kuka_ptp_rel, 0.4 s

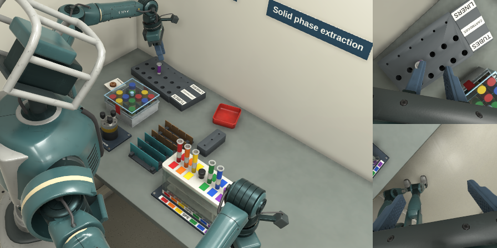R joints 101 77 -80 110 -81 108 -145, 381 -380 277, 0 0 -100, 0 -100 0, 110. L joints 101 71 -112 57 -70 71 -40, 500 590 147, 24 -11 -96, -39 -92 1, 32. Torso joints 444. Base. Camera 59 -855 1188, 27 68 -68, 95 -32 6

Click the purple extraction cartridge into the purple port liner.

R: PTP_REL {A1 0.01, A2 0.06, A3 0.01, A4 0.07, A5 0.01, A6 0.00, A7 0.02}
L: PTP_REL {A1 -7.85, A2 -3.72, A3 1.17, A4 -11.14, A5 6.03, A6 -2.76, A7 -7.46}
